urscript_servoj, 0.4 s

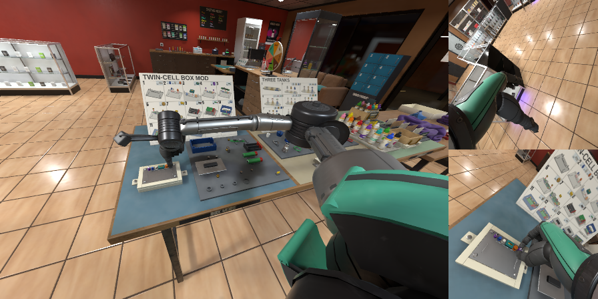R joints 100 55 -95 116 50 -82 86, 534 -192 42, 4 -1 -100, 94 -35 4, 0, tips 15 36 124, 16 57 125, 7 44 68, -10 41 61, -22 40 55. L joints 110 68 -62 106 69 -111 58, 477 360 298, 0 0 -100, -85 -53 0, 96, tips 15 12 123, 21 -106 124, 4 -106 125, -13 -107 122, -28 -104 102. Torso joints 234. Base. Head -40 30. Camera 130 -58 401, 59 -56 -58, -64 -76 9
servoj([1.7427, 0.9520, -1.6637, 2.0297, 0.8782, -1.4299, 1.5070]) # right
rq_move(255) # right
set_thumb([0.015, 0.036, 0.124]) # right
set_index([0.016, 0.057, 0.125]) # right
set_middle([0.007, 0.044, 0.068]) # right
set_ring([-0.010, 0.041, 0.061]) # right
set_little([-0.022, 0.040, 0.055]) # right
servoj([1.9146, 1.1864, -1.0753, 1.8541, 1.2038, -1.9390, 1.0121]) # left
rq_move(0) # left
set_thumb([0.015, 0.012, 0.123]) # left
set_index([0.021, -0.106, 0.124]) # left
set_middle([0.004, -0.106, 0.125]) # left
set_ring([-0.013, -0.107, 0.122]) # left
set_little([-0.028, -0.104, 0.102]) # left
set_torso([0.234])
set_base([0.000, 0.000, 0.0000])
set_head([-0.7038, 0.5224])

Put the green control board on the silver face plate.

rq_move(246) # right
set_thumb([0.015, 0.033, 0.124]) # right
set_index([0.015, 0.060, 0.125]) # right
set_middle([0.007, 0.044, 0.070]) # right
set_ring([-0.010, 0.041, 0.063]) # right
set_little([-0.022, 0.040, 0.057]) # right
